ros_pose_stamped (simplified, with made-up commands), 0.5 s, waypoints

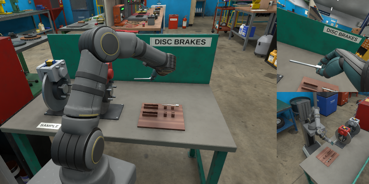R 602 -11 965, 14 49 -86, 99 1 17, 7, tips 12 27 104, 18 47 106, 3 46 104. Base. Camera -165 -263 1350, 79 34 -50, 38 -92 -3
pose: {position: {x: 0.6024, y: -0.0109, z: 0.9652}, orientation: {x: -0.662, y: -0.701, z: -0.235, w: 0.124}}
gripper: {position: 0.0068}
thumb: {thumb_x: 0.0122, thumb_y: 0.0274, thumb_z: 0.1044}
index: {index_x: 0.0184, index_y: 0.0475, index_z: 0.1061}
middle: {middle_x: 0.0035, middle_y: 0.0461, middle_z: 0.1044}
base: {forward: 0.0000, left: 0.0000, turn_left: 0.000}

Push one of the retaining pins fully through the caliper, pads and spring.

pose: {position: {x: 0.5956, y: 0.0731, z: 1.0262}, orientation: {x: -0.661, y: -0.697, z: -0.243, w: 0.133}}
gripper: {position: 0.0000}
thumb: {thumb_x: 0.0149, thumb_y: 0.0361, thumb_z: 0.1018}
index: {index_x: 0.0175, index_y: 0.0403, index_z: 0.1037}
middle: {middle_x: 0.0036, middle_y: 0.0460, middle_z: 0.1045}
